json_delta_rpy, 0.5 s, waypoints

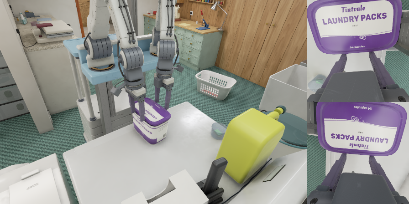R 621 -181 137, -1 7 -100, 100 7 0, 54. L 613 -52 136, 0 -1 -100, -100 -7 0, 54. Camera 1108 -462 595, -66 48 -58, 57 82 3

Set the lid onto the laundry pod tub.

{"right": {"position": {"x": 0.4, "y": 4.0, "z": -12.9}, "rotation": {"roll": 1.4, "pitch": 0.0, "yaw": -0.4}}, "left": {"position": {"x": 1.7, "y": -6.0, "z": -11.2}, "rotation": {"roll": -0.8, "pitch": -0.2, "yaw": -0.1}}}
